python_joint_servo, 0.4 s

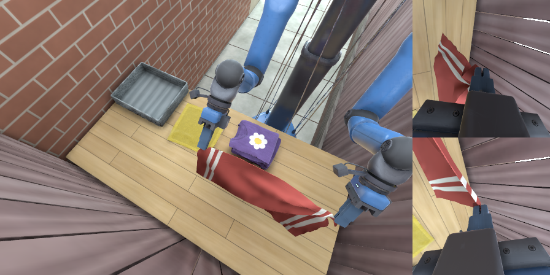R joints 1 23 118 1 -96 -91, 643 -220 420, 71 1 -70, 70 1 71, 2. L joints 0 22 117 0 -95 90, 641 215 398, 69 0 -72, 72 0 69, 2. Torso joints 807. Base. Camera 828 -82 977, -34 -23 -91, -50 86 -3
right.servo_j([0.018, 0.404, 2.065, 0.026, -1.673, -1.587])
right.gripper.move(0.002)
left.servo_j([-0.003, 0.377, 2.038, -0.007, -1.654, 1.574])
left.gripper.move(0.002)
torso.move(0.807)
base.move(0.000, 0.000, 0.000)

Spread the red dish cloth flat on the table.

right.servo_j([0.019, 0.357, 2.135, 0.026, -1.718, -1.587])
right.gripper.move(0.005)
left.servo_j([-0.004, 0.327, 2.112, -0.007, -1.698, 1.575])
left.gripper.move(0.003)
